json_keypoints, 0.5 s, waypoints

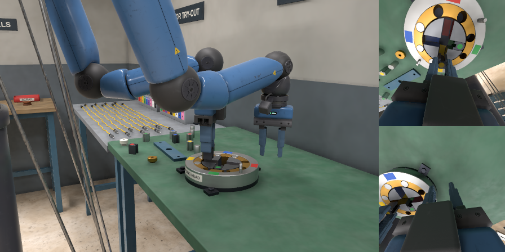R 533 -165 934, 0 0 -100, 64 -77 0, 35. L 397 -62 943, 0 0 -100, -78 -63 0, 22. Base. Camera -86 -719 1188, 53 82 -23, 84 -54 0
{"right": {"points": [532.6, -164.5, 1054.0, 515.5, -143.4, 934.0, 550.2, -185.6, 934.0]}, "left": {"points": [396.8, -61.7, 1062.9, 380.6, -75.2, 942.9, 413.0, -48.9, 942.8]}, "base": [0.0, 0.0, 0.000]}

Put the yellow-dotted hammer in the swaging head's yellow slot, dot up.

{"right": {"points": [531.9, -163.5, 1053.8, 514.7, -142.4, 933.8, 549.4, -184.7, 933.8]}, "left": {"points": [395.3, -61.2, 1054.9, 387.3, -67.1, 934.9, 403.0, -54.8, 934.9]}, "base": [0.1, -0.3, 0.000]}
